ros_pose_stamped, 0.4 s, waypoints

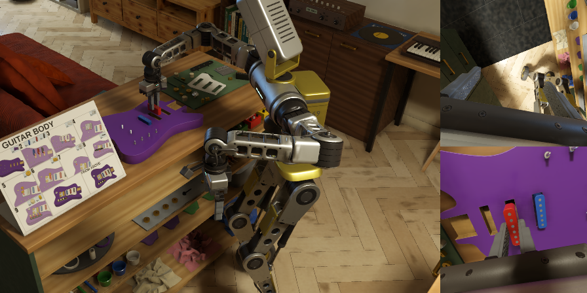R 448 -336 98, -1 0 -100, 82 57 0, 17. L 379 432 236, 0 0 -100, 0 -100 0, 110. Base. Camera 648 1440 1189, -22 -78 -59, -97 24 4
right_pose: {position: {x: 0.4477, y: -0.3356, z: 0.0978}, orientation: {x: -0.462, y: -0.887, z: 0.001, w: 0.002}}
right_gripper: {position: 0.0170}
left_pose: {position: {x: 0.3791, y: 0.4318, z: 0.2359}, orientation: {x: -1.000, y: 0.000, z: 0.000, w: 0.000}}
left_gripper: {position: 0.1100}
base: {forward: 0.0000, left: 0.0000, turn_left: 0.000}

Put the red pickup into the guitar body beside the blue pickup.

right_pose: {position: {x: 0.4475, y: -0.3352, z: 0.0949}, orientation: {x: -0.462, y: -0.887, z: 0.000, w: 0.002}}
right_gripper: {position: 0.0000}
left_pose: {position: {x: 0.3789, y: 0.4320, z: 0.2359}, orientation: {x: -1.000, y: 0.000, z: 0.000, w: 0.000}}
